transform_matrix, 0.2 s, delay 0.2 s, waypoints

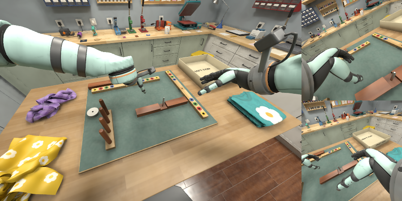R 405 -189 262, 27 69 -67, 82 -52 -21, 81, tips 13 -10 103, 20 89 104, 5 90 105. L 547 -1 150, 10 -37 -92, -97 -25 0, 51, tips 13 -8 105, 20 -71 105, 5 -72 105. Base. Head -5 37. Camera 176 -8 456, 68 -6 -73, -8 -100 1
right matrix: 0.499 0.824 0.267 0.405 0.497 -0.525 0.691 -0.189 0.710 -0.212 -0.672 0.262; gripper: 0.081; thumb: 0.013 -0.010 0.103; index: 0.020 0.089 0.104; middle: 0.005 0.090 0.105
left matrix: 0.233 -0.967 0.099 0.547 -0.893 -0.254 -0.372 -0.001 0.385 -0.002 -0.923 0.150; gripper: 0.051; thumb: 0.013 -0.008 0.105; index: 0.020 -0.071 0.105; middle: 0.005 -0.072 0.105
base: 0.000 0.000 0.000
head: -0.080 0.639

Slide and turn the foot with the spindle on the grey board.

right matrix: 0.498 0.825 0.268 0.405 0.497 -0.525 0.691 -0.190 0.710 -0.211 -0.672 0.262
left matrix: 0.228 -0.969 0.093 0.520 -0.901 -0.246 -0.358 -0.069 0.370 -0.002 -0.929 0.121; gripper: 0.054; thumb: 0.013 -0.006 0.105; index: 0.020 -0.073 0.105; middle: 0.005 -0.073 0.105
base: 0.001 0.001 0.000
head: -0.079 0.637
